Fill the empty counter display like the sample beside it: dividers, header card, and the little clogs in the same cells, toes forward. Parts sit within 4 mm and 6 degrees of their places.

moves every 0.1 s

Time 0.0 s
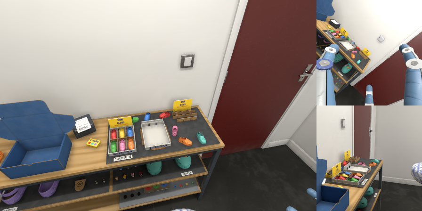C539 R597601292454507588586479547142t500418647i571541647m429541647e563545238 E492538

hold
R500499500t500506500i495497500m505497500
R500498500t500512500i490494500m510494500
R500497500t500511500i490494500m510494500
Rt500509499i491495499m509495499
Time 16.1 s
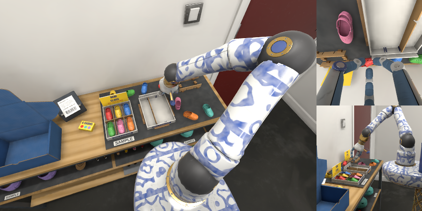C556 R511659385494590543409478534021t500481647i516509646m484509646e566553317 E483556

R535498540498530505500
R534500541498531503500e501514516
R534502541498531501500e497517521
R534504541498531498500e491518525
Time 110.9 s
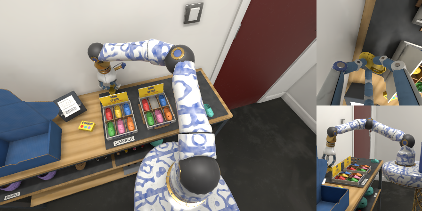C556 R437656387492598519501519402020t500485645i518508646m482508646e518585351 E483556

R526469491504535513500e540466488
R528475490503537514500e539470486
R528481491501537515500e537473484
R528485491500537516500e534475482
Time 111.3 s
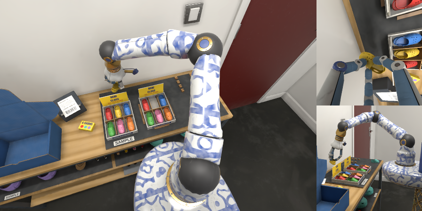C556 R449647384484594529448517416020t500485645i518508646m482508646e534571345 E483556

R528488491498538516500e531478482
R528490491496538515500
R527492491494537515500
R527494491492537514500
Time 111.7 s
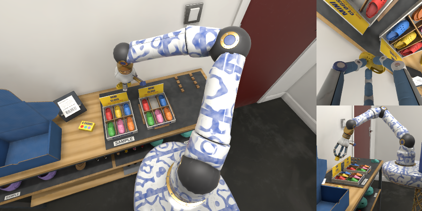C556 R458643381481592533414500449020t500485645i518508646m482508646e546562336 E483556

R528495492491537513500e520487482
R528496492490537512500e518489483
R527497492489537510500e515490484
R527499492488537509500e512491485
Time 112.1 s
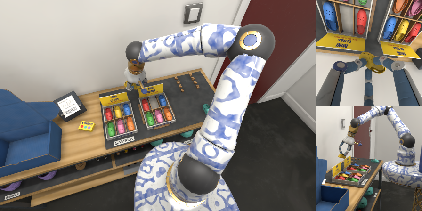C556 R470641377482594530402480502020t500485645i518508646m482508646e553556329 E483556

R527500493487538507500e509492486
R527502492486538506500e506492488
R526503492486538503500e503493491
R526505493485537501500
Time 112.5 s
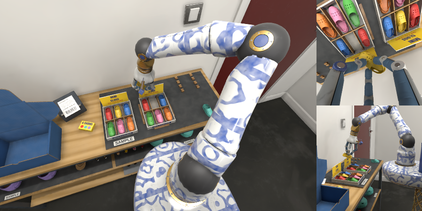C556 R483642373489598518424480562020t500485645i518508646m482508646e556553323 E483556

R525507494486537499500
R525510493486536498500
R521515493488531497500e495501504
R517520496491525496500e496506509
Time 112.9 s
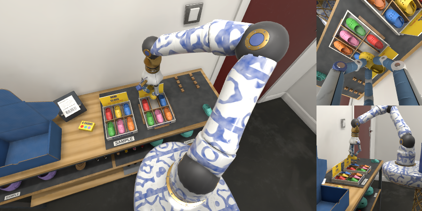C556 R492648370496600503462496593020t500485645i518508646m482508646e555552323 E483556

R509527498495514497500
R503532499498506499500
R501530499
R500523500
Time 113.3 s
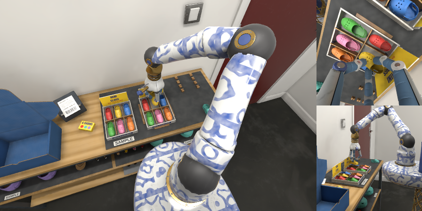C556 R494660370498600500471500596020t500485645i518508646m482508646e553556328 E483556

R500512500
R500504500
hold
hold
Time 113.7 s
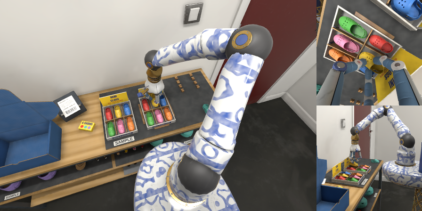C556 R494662370498600500471499596020t500485645i518508646m482508646e553557330 E483556

R500505500500499499500
R499511500
R499514500e500508508
R500514500
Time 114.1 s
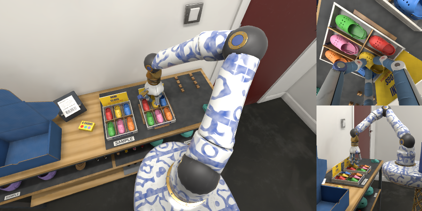C556 R494666370499600500470500595020t500485645i518508646m482508646e552559332 E483556

R501513500
R500510500m506499498
R500505500t500498501i496500499m504500499
Rt500493502i500503500m499503500
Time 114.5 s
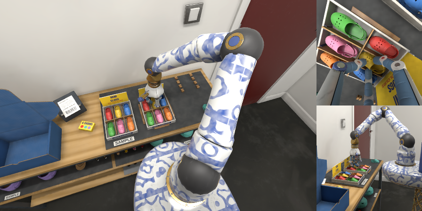C556 R494670370499600500470500595021t500484645i518508646m482508646e552561334 E483556

Rt500491502i503504500m497504500
Ri503504500m497504500
Rt500496500i503503500m497503500
Ri502501500m498501500
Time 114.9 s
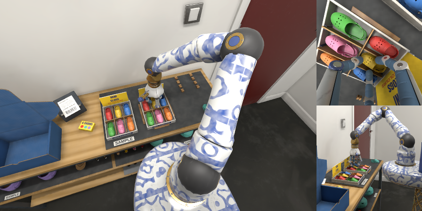C556 R494670370499600500470500595033t500475647i521513646m479512646e552561334 E483556

hold
hold
R500499500
hold
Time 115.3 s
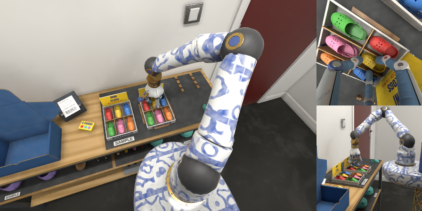C556 R494670370499600500470500595034t500475646i522512646m478512646e552561334 E483556

R500498500
R500498500
R500498500
hold
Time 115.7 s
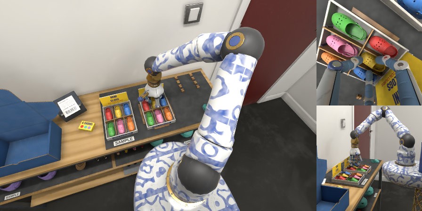C556 R494669370499600500470500595034t500475646i522512646m478512646e552561333 E483556

hold
hold
hold
hold
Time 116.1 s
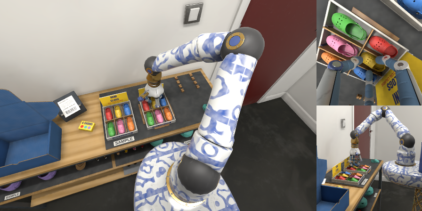C556 R494669370499600500470500595034t500475646i522512646m478512646e552561333 E483556

R500497500t500497500i502502500m498502500
R500494500
R500490500i502501500m498501500
R500487499t500497500i503501500m497501500
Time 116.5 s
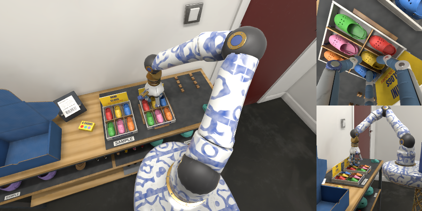C556 R494666370499600500470500595039t500472646i524514646m476514646e552560332 E483556

R501483499t500492500i507504500m493504500
R504479499501500500500t500490500i509505500m491505500
R511471499505500500500m493504500e510482476
R520465498509500501500
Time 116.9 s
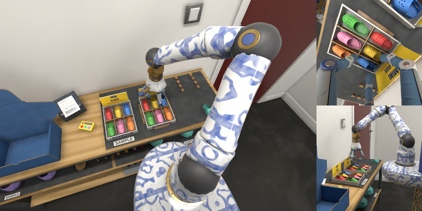C556 R497656369499600505470495595058t500462646i532519646m468518646e554554326 E483556

R533465497513500501500
R543470496516500500500
R549477496517500499500e510472436
R552484495515500498500
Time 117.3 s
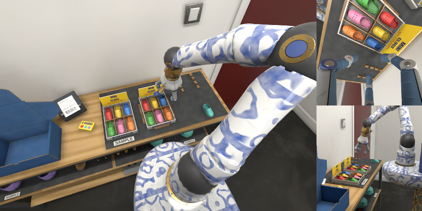C556 R515644369499596528470473592060t500462646i533519646m467519646e559541302 E483556

R554491495512501498500
R554496496509501497500
R551502497507501496500e506497472
R547506497504501495500e505499483
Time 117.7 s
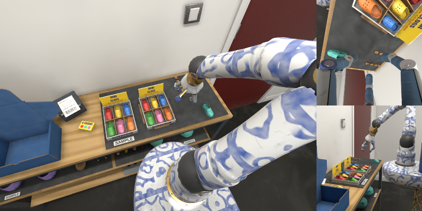C556 R534643368503592539470463588060t500462646i533519646m467519646e562537284 E483556

R533510497502501496500e500499494
R521512499501501497500e497499502
R509508500
R503503500
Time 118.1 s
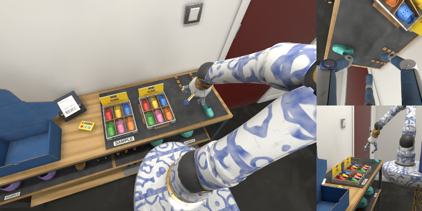C556 R545647367507591541469463587060t500462646i533519646m467519646e562537283 E483556

hold
hold
hold
hold
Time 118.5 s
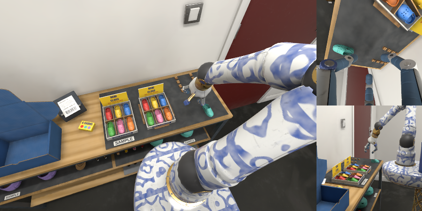C556 R545647367507591541469463588060t500462646i533519646m467519646e562537283 E483556

hold
hold
hold
hold
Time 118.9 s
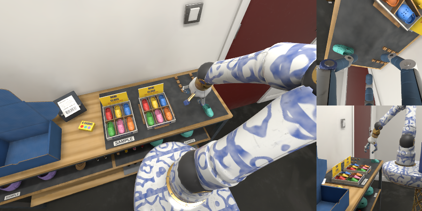C556 R545647367507591541469463588060t500462646i533519646m467519646e562537283 E483556

done
